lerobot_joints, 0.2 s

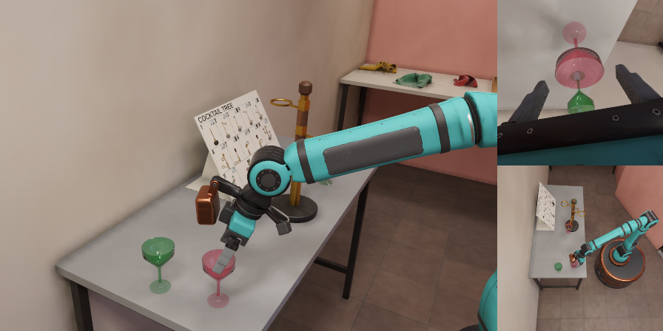R joints -44 -5 116 1 45 -2, 505 429 138, 29 29 -91, -71 71 1, 100. Camera -118 902 707, 69 -59 -42, -64 -77 4
{"j1.pos": -43.7, "j2.pos": -4.8, "j3.pos": 115.6, "j4.pos": 1.1, "j5.pos": 45.0, "j6.pos": -1.9, "grip.pos": 90}

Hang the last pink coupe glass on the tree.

{"j1.pos": -43.7, "j2.pos": -3.2, "j3.pos": 116.5, "j4.pos": 1.2, "j5.pos": 42.3, "j6.pos": -2.0, "grip.pos": 90}
